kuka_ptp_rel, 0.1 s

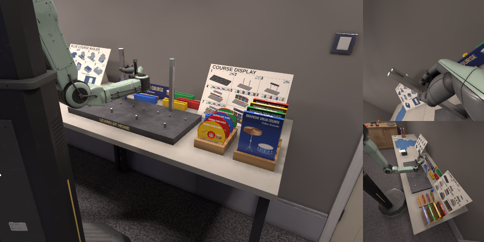R joints 39 8 84 88 -62 6, 640 -140 207, 51 86 2, 86 -51 -6, 14, tips 19 42 148, 30 74 150, 8 76 148, -14 51 67. Torso joints 689. Base. Camera -652 -425 485, 91 -4 -41, -2 -100 4

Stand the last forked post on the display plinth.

PTP_REL {A1 0.01, A2 0.03, A3 -0.42, A4 0.21, A5 0.01, A6 -0.44}
GRIP(0.2)
